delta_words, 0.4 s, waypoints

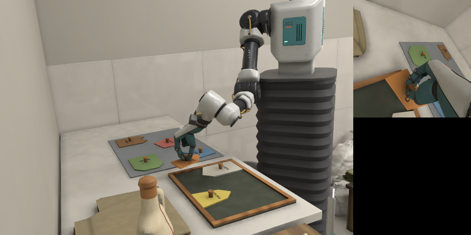R 5 407 1012, 2 100 1, -86 1 51, 7, tips 15 36 125, 24 58 126, 7 59 125, -10 41 61, -22 40 55. Base. Camera 483, -2 25 97, 100 8 0

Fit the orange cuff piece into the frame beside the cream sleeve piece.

R right 6 down 34 near 12 cw 7 tipright 1 close 7t500504499i500498499m500496498r500500501l500500500 B500500500
